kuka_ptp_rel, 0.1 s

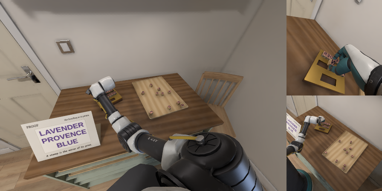R joints 42 -5 71 -8 -63 5, 690 -199 939, 19 -1 -98, 98 -5 20, 10, tips 16 29 124, 16 63 125, 6 45 63, -10 43 56, -22 42 51. Torso joints 364. Base. Head -40 42. Camera 70 -56 1470, 55 -47 -69, -64 -77 2

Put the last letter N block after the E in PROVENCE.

PTP_REL {A1 0.00, A2 0.18, A3 -0.61, A4 0.47, A5 0.46, A6 -0.57}
GRIP(0.0)
